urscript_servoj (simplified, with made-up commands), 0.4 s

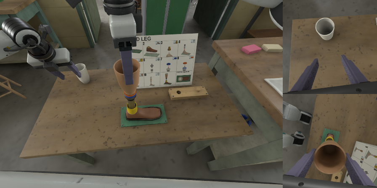R joints 108 1 -87 76 -73 97 -26, 431 59 323, 0 0 -100, 98 22 0, 80. L joints 72 62 -71 100 -113 82 51, 547 362 179, 34 8 -94, 23 -97 0, 67. Torso joints 335. Base. Head 2 53. Camera 145 3 576, 61 2 -79, 4 -100 0
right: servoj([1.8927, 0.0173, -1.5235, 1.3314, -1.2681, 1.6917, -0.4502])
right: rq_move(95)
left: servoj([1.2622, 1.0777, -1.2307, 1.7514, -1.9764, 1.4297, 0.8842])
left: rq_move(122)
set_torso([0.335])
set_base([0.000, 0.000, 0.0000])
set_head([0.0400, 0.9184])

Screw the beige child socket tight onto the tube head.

right: servoj([1.9455, 0.0165, -1.5965, 1.3273, -1.1970, 1.6408, 0.3459])
right: rq_move(111)
left: servoj([1.2611, 1.0781, -1.2311, 1.7517, -1.9770, 1.4285, 0.8844])
set_base([0.000, 0.000, -0.0002])
set_head([0.0404, 0.9172])
